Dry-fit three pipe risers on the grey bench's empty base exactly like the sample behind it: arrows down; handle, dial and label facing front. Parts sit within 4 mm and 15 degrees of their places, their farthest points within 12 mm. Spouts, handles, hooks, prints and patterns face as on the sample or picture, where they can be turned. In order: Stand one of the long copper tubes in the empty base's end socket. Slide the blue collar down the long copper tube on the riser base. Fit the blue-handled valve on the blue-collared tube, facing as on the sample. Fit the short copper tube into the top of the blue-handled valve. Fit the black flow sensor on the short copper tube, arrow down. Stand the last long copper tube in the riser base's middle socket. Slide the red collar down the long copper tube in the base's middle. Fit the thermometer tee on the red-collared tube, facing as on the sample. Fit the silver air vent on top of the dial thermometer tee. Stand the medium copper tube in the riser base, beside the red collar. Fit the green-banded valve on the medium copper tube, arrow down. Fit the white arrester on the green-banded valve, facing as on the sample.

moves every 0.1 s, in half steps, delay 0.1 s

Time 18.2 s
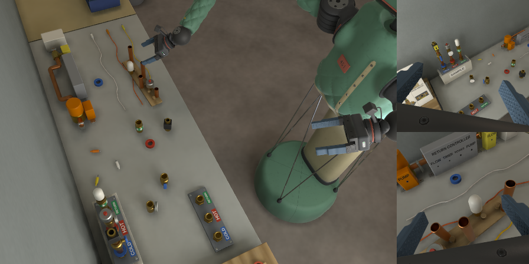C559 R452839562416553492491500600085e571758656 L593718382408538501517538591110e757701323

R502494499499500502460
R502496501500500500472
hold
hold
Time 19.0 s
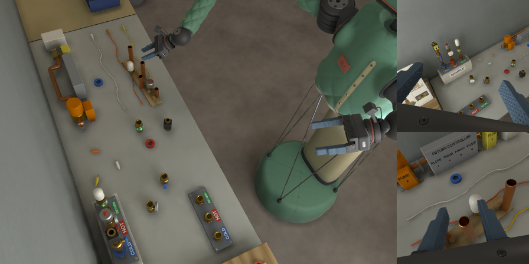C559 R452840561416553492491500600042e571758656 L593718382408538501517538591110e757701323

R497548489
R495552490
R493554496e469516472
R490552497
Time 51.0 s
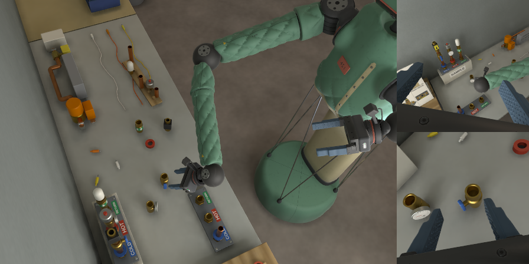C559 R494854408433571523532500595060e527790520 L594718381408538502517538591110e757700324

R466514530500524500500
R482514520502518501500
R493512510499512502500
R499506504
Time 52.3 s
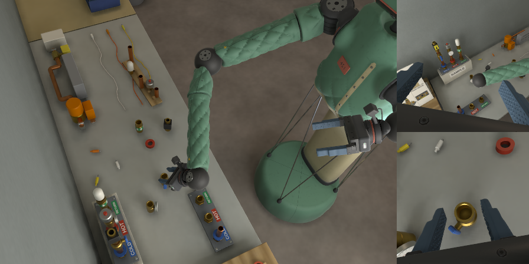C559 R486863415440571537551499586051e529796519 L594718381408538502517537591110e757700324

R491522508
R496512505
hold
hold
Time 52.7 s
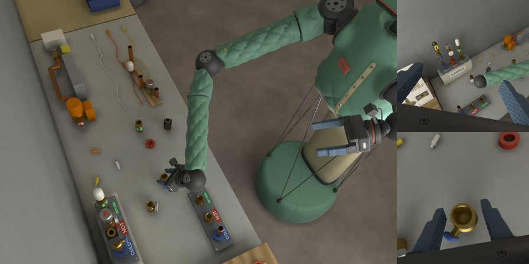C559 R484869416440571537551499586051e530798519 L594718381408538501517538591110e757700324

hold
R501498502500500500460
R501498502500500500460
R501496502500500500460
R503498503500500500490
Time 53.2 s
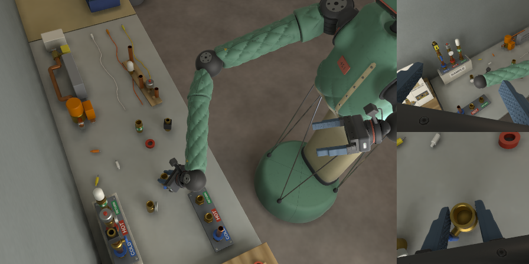C559 R484869416439571537551500586035e530798519 L594718381408538502517538591110e757700324

R503502505500500500490
R503502505501500498490
R501502504501500498490
hold
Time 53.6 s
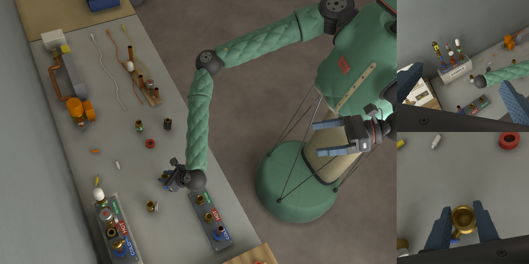C559 R484868416439570536551500586030e530798519 L594718381408538502517537591110e757700324

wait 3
R501492502
R501482502501498498500
R505470497500490500500
R510462488500482500500e492476500
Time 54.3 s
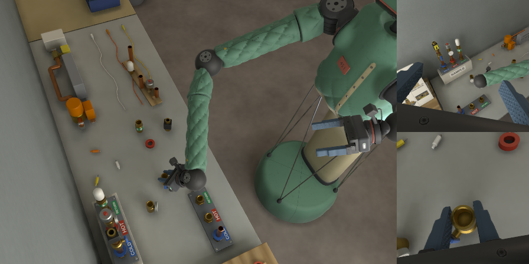C559 R484867416439571536550499586030e530798519 L593718381408538502517537591110e757700324

R519458478500474500500e490472499
R525454470500468500500
R534458462500464500500
R535458458500462500500
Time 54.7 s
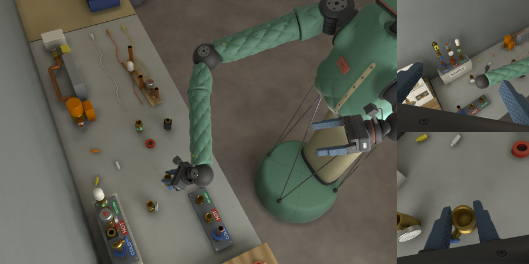C559 R488859411433571523532499595030e527792522 L594718381408538502517538591110e757701324

R538462455498462499500
R541464452498460499500
R541464452498460499500
R544466450500460500500
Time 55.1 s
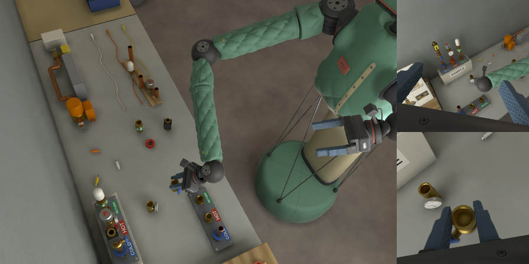C559 R496852401430571503505500600030e526787523 L594718381408538502517538591110e757701324

R543468452500460500500
R545468453500460500500e497478489
R545468453498460499500e497476489
R547468451498460499500
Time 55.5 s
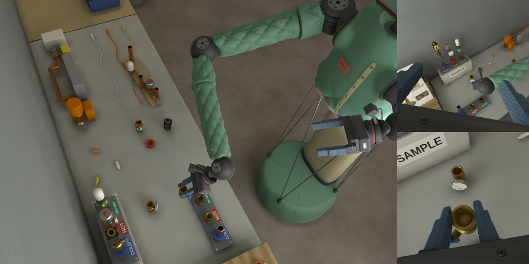C559 R505846390431571484476499597030e524782522 L594718381408538502517538591110e757701324

R547468451498460499500
R547468451500460500500
R549470454500460500500
R549470452498460499500
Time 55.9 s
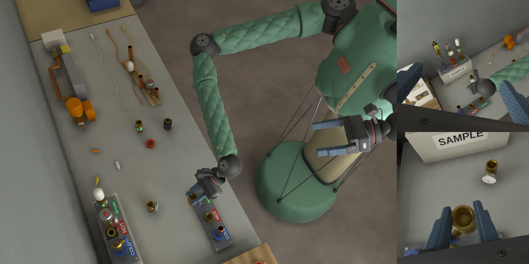C559 R514840379439571465450500586030e523778521 L594718381408538502517537591110e757700324

R547470453498460499500
R549470452500460500500
R551470454500460500500
R551472454498460499500
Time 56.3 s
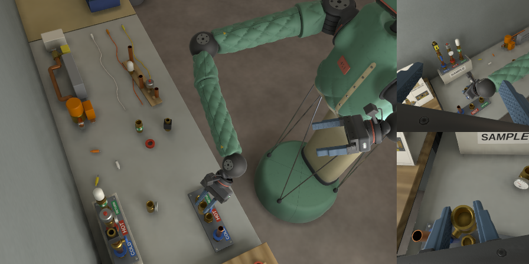C559 R524835369452571449427500569030e523773519 L594718381408538501517538591110e757700324

R551474452498460499500
R551478454498462499500
R550484458500464500500
R544488463500468500500
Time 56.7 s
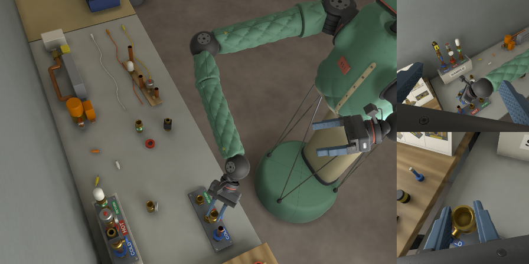C559 R535831359468571437411501546030e523769515 L594718381408538501517538591110e757700324

R536498469500472500500
R527508479498476499500
R515512490498484499500
R509510498500490500500
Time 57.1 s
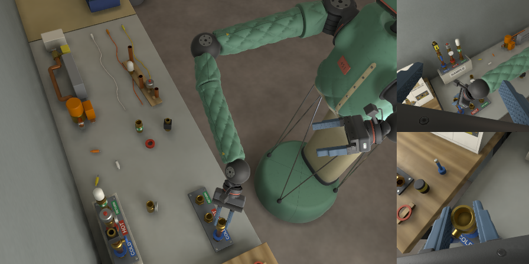C559 R541832352481571432404501528030e524766511 L594718381408538502517537591110e757700324

R505504504500494500500
hold
R501496504
R501496502
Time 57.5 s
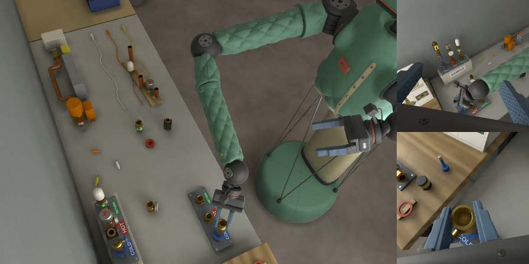C559 R542834352483571431403501525030e524767511 L594718381408538501517538591110e757700324

hold
R503494503499502502500
R503492505499502504500
R503496503
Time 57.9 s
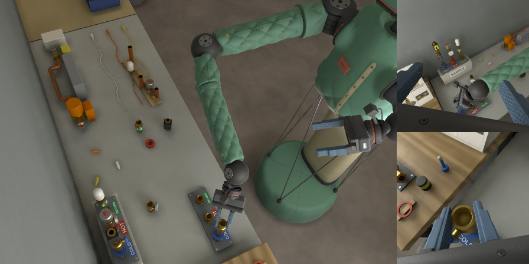C559 R542834352482571431403500526030e524767511 L594718381408538502517537591110e757700324

R501502502
R503508503
R503510505
R501516504
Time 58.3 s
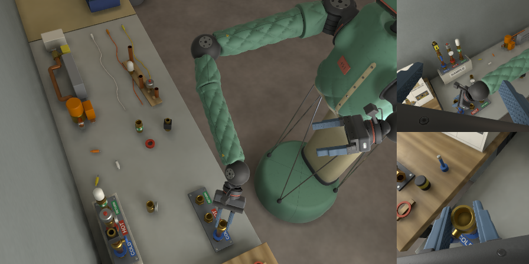C559 R542836352481570431403499526030e525768510 L594718381408538502517538591110e757700324

R501520504
R501524502
R499526502
R499528502
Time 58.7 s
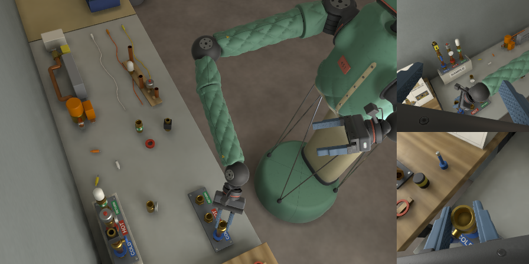C559 R543838352481570431403500526030e525770510 L594718381408538501517538591110e757700324

R499526502
hold
R501516504
hold
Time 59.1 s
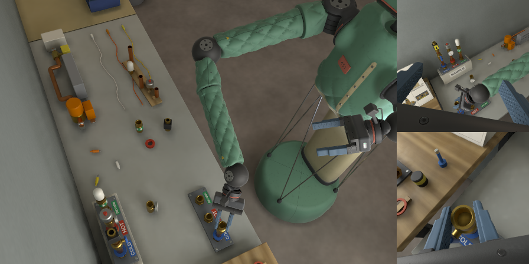C559 R543840352482570431403500525030e525772510 L594718381408538501517538591110e757700324

hold
R499506502
R499498502
R499496502
hold
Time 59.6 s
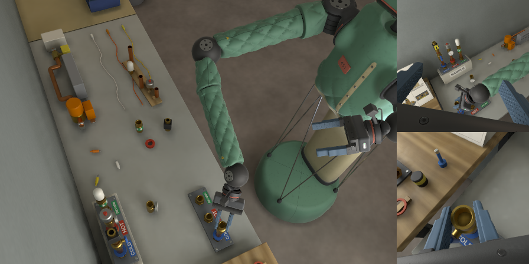C559 R542840352482570431403500526030e525772510 L594718381408538502517537591110e757700324

R503494505
hold
R501496504500500500517
hold
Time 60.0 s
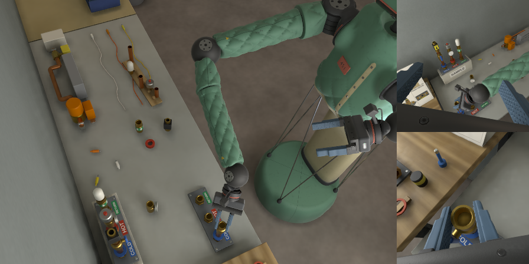C559 R542840352481570431403500526030e525771510 L594718381408538502517538591110e757700324

hold
hold
hold
hold
R504488507
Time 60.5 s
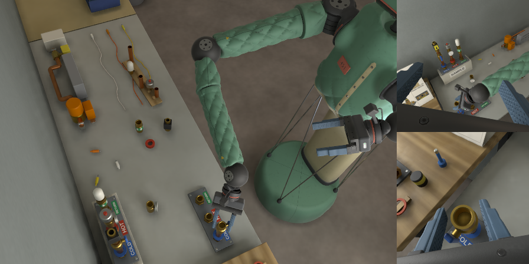C559 R542840352482570431403500526047e525771510 L594718381408538502517538591110e757700324

R506476516
R507460525
R508452529
R507452533500502500500
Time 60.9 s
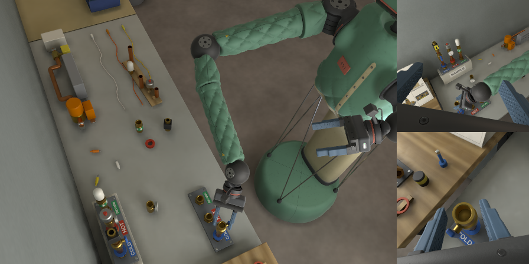C559 R543835355481570431403500526047e523767514 L594718381408538502517537591110e757700324

R503460538499504502500
R493472552499506502500
R483482566498508501500
R469492585498512501500
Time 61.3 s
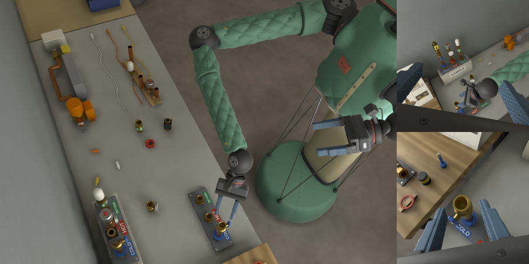C559 R543828363479570432404499528047e522764520 L594718381408538502517538591110e757700324

R462500601498514501500
R458504609498514501500
R457508611497514503500
R455512612497516503500
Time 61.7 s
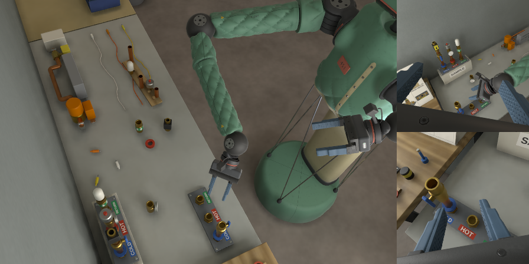C559 R536828382472568432407499537047e519766539 L594718381408538502517538591110e757700324

R456514610498516501500
R454514607498516501500
R451516611497516503500
R454516609497516503500
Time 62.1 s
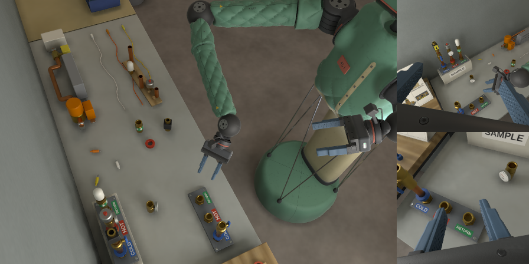C559 R526831404464566435412498547047e520769561 L594718381408538502517537591110e757701323

R453514611497516503500
R454514609498516501500
R456514610498514501500
R453514613497516503500
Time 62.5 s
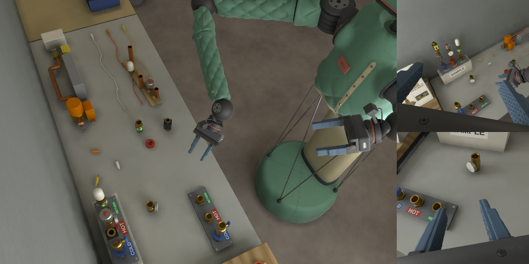C559 R516835426455564438418498557047e524772583 L594718381408538502517538591110e757701323

R456514610497516503500
R454514609497516503500
R454514607497514503500
R453516611498516501500
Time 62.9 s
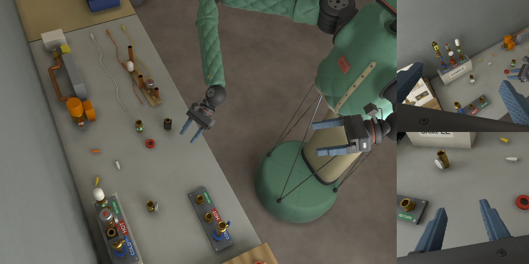C559 R507838449447562442425497566047e532773604 L594718381408538502517537591110e757701323

R453514613498516501500
R453514611497516503500
R453514611497516503500
R453514611497516503500e542488562
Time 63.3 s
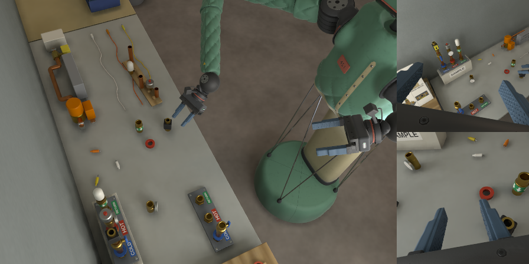C559 R497842472440560447432498574047e542772622 L594718381408538502517538591110e757701323

R453514613497516503500
R456514610497516503500
R456514608497516503500
R456518608498516501500
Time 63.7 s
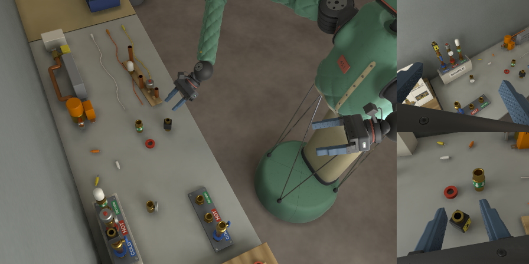C559 R487845495433558453441498581047e552770636 L594718382408538502517538591110e757701323

R456520610498516501500
R458520602497514503500
R463522591497514503500
R469524578499512502500
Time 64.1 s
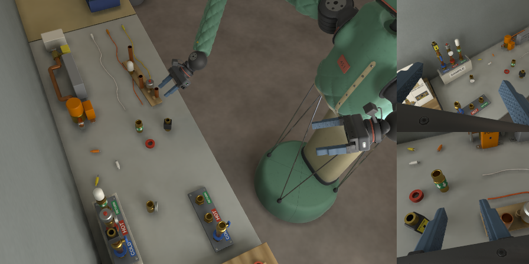C559 R477849517428556459450499587047e561768646 L594718382408538502517538591110e757701323

R476524560499510502500
R487522538499506502500
R494520521499504502500
R498510508
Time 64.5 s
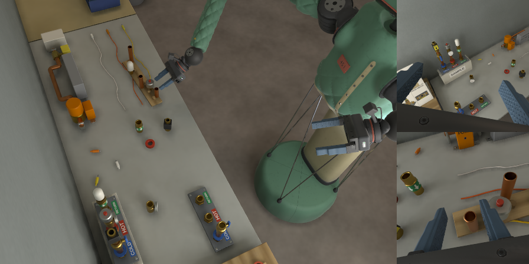C559 R472855530424554464456499590047e565768650 L593718382408538501517538591110e757701323

R502502501500502500500
R502496499
hold
hold
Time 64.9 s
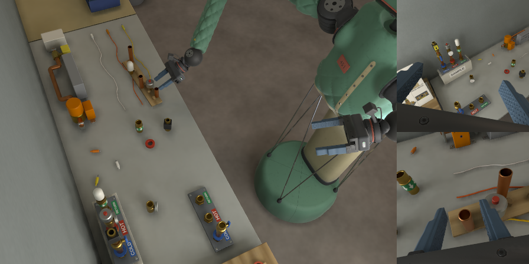C559 R471857531424554465458499591047e565769650 L593718382408538501517538591110e757701323

hold
R502496499
R503496497
hold
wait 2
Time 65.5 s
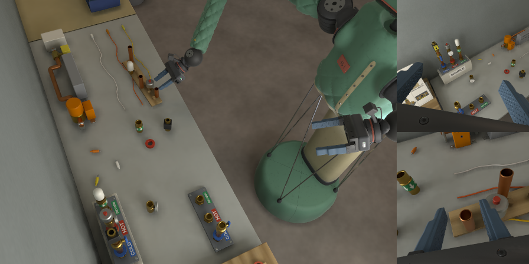C559 R471857531424554465458499591047e565769650 L593718382408538501517538591110e757701323

R502496501500500500489
hold
hold
hold
R501504498
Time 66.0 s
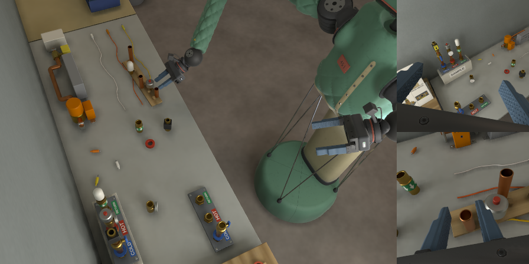C559 R471857531424554465458499591036e565769650 L593718382408538501517538591110e757701323

R495516496e484506485
R490532493498498499500
R486548492
R488554492
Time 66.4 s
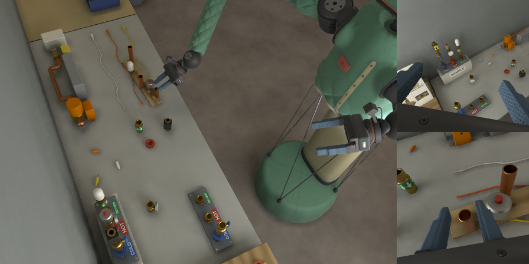C559 R469862530424554464457500590036e563770648 L594718382408538501517538591110e757701323

R489542495
R494526498
R501508498
hold
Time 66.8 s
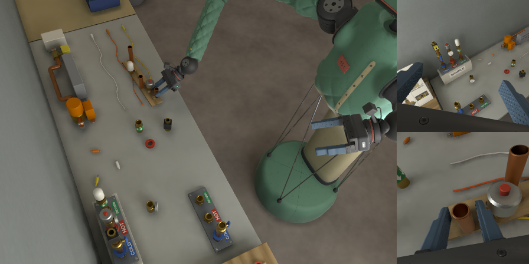C559 R467870529424554463457500590036e561775644 L593718382408538501517538591110e757701323

hold
hold
R502498501500500500464
hold
hold
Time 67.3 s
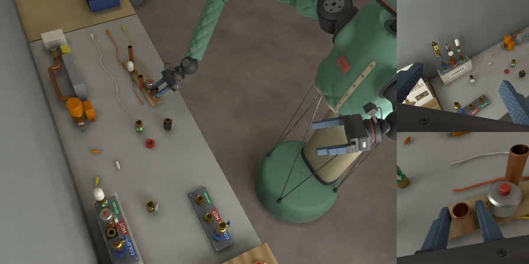C559 R467870529424554464457500590036e560775644 L594718382408538501517538591110e757701323

hold
hold
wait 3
R502486499
R502472499
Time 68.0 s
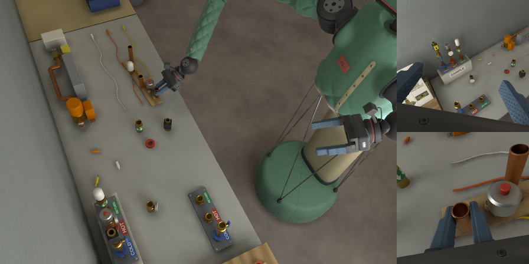C559 R467870529424554463457500590021e560775644 L593718382408538501517538591110e757701323

R503454497
R505442491499498502500
R515432471499496502500
R524430447500494500500
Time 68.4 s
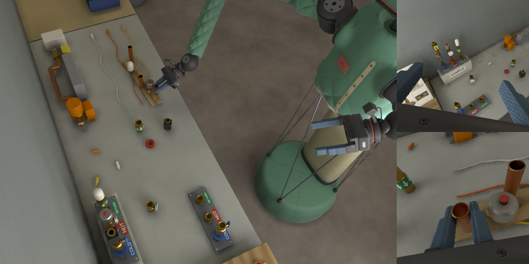C559 R468863528424554463456500590021e562772646 L593718382408538501517538591110e757701323

R533436422502494501500
R539446407500494500500e461498462
R544456398500492500500
R545462396500492500500
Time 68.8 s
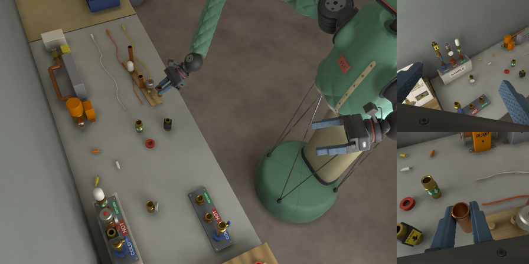C559 R474850514426554460453500588021e558770642 L594718382408538501517538591110e757701323

R548470393500492500500
R547474395500492500500
R545474394500492500500
R545476396500492500500
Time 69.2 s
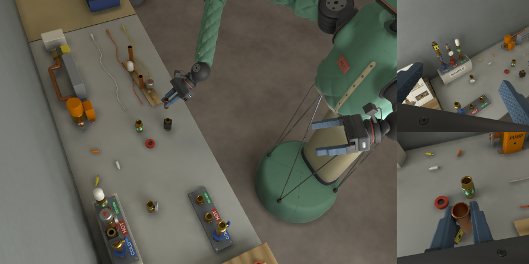C559 R483844492428554456448500585021e549772632 L593718381408538501517538591110e757701323

R545476394499494502500e448516420
R548476393499494502500
R547478395500492500500
R547478395500492500500
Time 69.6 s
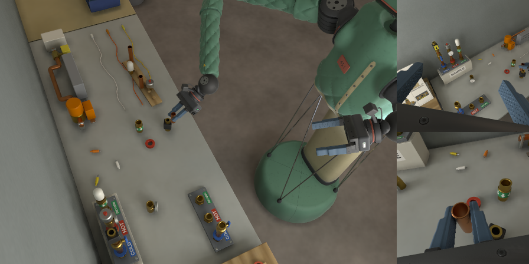C559 R492840470430554453444499583021e539776617 L593718381408538501517538591110e757701323

R545476396500492500500
R547476395498492499500
R547476395498492499500e462510395
R544478398500494500500
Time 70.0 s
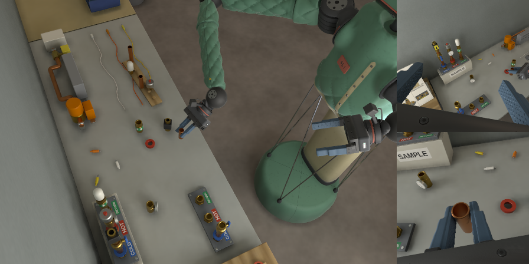C559 R502835445434554449439500579021e529780594 L594718381408538501517538591110e757701323

R545476396500494500500
R545478396500492500500
R546476399500492500500
R546476399500492500500
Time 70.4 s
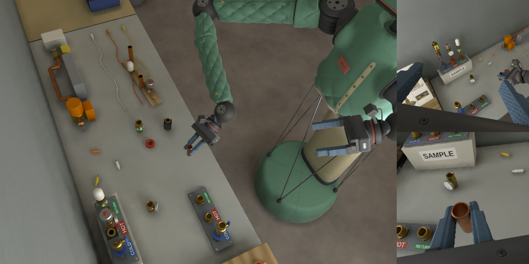C559 R510832426436554446435500576021e525781578 L594718381408538501517537591110e757701323

R547476397500492500500
R545478396499494502500
R544478398498494501500e494500390
R547476397498492499500
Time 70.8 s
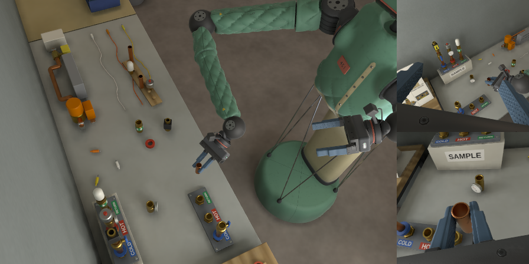C559 R519828404438554443432499573021e522782556 L594718381408538501517538591110e757701323

R547476397500492500500
R546480399500492500500
R547482397500492500500
R546482399500492500500
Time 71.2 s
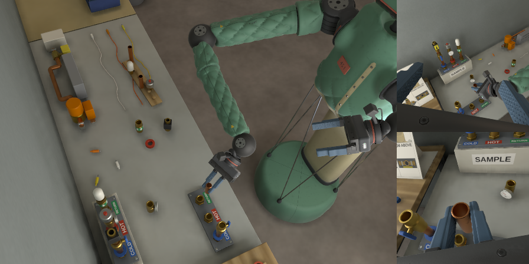C559 R530824379442554439427499569021e523780529 L594718381408538501517538591110e757700324

R544488405500494500500
R540494412498494499500
R533504428498494499500
R526512447
